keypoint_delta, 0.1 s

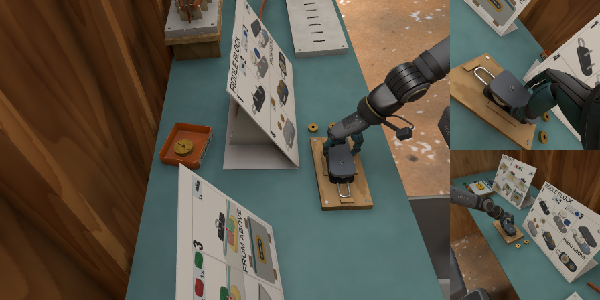R 192 667 535, 0 100 -1, -100 0 4, 32, tips 13 9 105, 12 70 105, 5 38 52. Base. Camera 724, -9 76 65, 99 12 0

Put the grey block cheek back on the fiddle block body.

R500499500487500501517500500t500512499i501486499m500500500 B500500500
